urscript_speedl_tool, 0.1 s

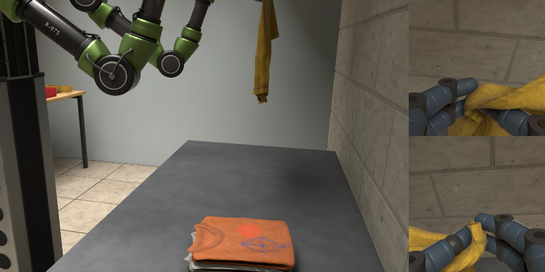R 141 -157 928, 92 35 -16, -17 0 -98, 0, tips 0 -7 143, 12 6 145, -12 7 145. L 211 -156 1257, 91 34 -23, -24 0 -97, 0, tips 0 4 141, 12 -8 144, -12 -8 144. Base. Camera 1268, 0 26 97, 100 -1 0

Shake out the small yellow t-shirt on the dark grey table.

speedl(in_tool([0.016, -0.004, -0.009, 0.00, 0.00, 0.00]), a=5) # right
rq_move(255) # right
set_thumb([0.000, 0.000, 0.000]) # right
set_index([0.000, 0.000, 0.000]) # right
set_middle([0.000, 0.000, 0.000]) # right
speedl(in_tool([0.015, -0.003, -0.006, 0.00, 0.00, 0.00]), a=5) # left
rq_move(255) # left
set_thumb([0.000, 0.000, 0.000]) # left
set_index([0.000, 0.000, 0.000]) # left
set_middle([0.000, 0.000, 0.000]) # left
set_base([0.000, 0.000, 0.00])
